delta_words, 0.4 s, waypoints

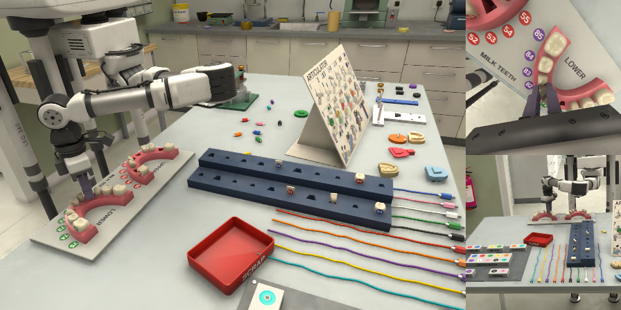R -394 476 635, 1 100 0, 57 -1 -82, 13. Base. Camera 531, -3 52 86, 100 5 0

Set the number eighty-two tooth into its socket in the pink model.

R tipaway 0 open 15 B500500500
